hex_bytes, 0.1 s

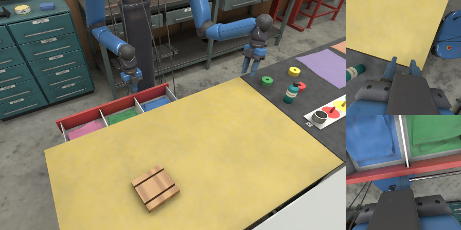R -195 785 896, 6 99 -11, -87 0 -49, 0. L 365 656 898, -13 95 -29, -55 17 82, 37. Base. Camera 1564, 0 73 68, 100 0 0

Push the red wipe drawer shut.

8F48018387F687E7FFFFF8008008008008008009A6800800800
